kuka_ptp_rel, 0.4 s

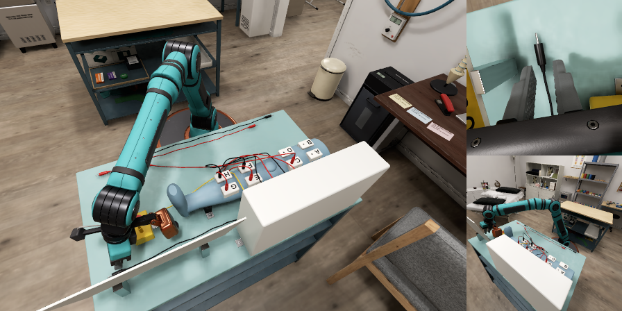R joints 53 23 77 -9 62 -123, 573 -735 908, 8 -34 -94, -95 26 -17, 20. Base. Camera 900 -668 1651, -40 47 -79, 69 72 7

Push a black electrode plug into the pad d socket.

PTP_REL {A1 -0.02, A2 -0.09, A3 0.10, A4 -0.01, A5 -0.01, A6 0.02}
